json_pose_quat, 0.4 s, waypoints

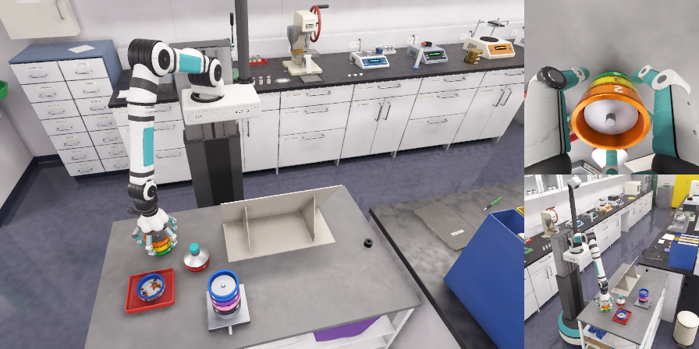R 513 -265 48, 3 0 -100, 0 100 0, 103, tips 0 -64 146, 55 -18 146, 34 46 146, -33 46 146, -56 -18 146. Base. Camera 1287 -45 943, -75 17 -64, 23 97 -1
{"arm": {"position": [0.513, -0.265, 0.048], "rotation": [0.017, -0.001, 1.000, -0.001], "gripper": 0.103, "thumb": [0.000, -0.064, 0.146], "index": [0.055, -0.018, 0.146], "middle": [0.034, 0.046, 0.146], "ring": [-0.033, 0.046, 0.146], "little": [-0.056, -0.018, 0.146]}, "base": [0.000, 0.000, 0.000]}

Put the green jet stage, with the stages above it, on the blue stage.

{"arm": {"position": [0.512, -0.265, 0.022], "rotation": [0.018, -0.004, 1.000, -0.004], "gripper": 0.081, "thumb": [0.000, -0.050, 0.146], "index": [0.050, -0.017, 0.147], "middle": [0.031, 0.041, 0.146], "ring": [-0.029, 0.040, 0.146], "little": [-0.045, -0.015, 0.146]}, "base": [0.000, -0.001, 0.000]}
